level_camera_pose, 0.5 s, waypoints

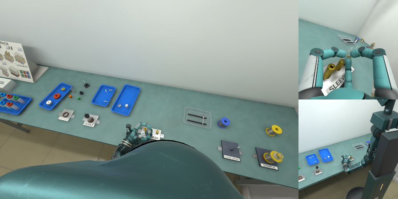R 15 744 275, 91 -4 42, 42 0 -91, 13, tips 0 -15 137, 13 7 137, -13 7 136. Base. Camera 817, 0 84 55, 100 0 0
R504686319591496542542500409013t500500500i500500500m500500500 B500500500

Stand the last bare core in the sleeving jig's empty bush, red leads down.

R499685316591496542542500409013t500501500
